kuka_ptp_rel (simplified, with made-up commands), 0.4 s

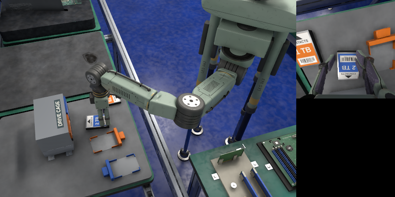R joints 7 100 89 90 -99 -92 -39, 566 -437 831, 2 1 -100, 85 53 2, 59. Torso joints 580. Base. Camera 1167 48 1783, -61 -28 -74, -43 90 1

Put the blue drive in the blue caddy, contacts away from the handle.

PTP_REL {A1 1.66, A2 0.70, A3 -1.42, A4 -4.86, A5 -0.84, A6 -1.77, A7 2.77}
GRIP(86.0)
SET_base({forward -0.1, left -0.1, turn_left -0.05})
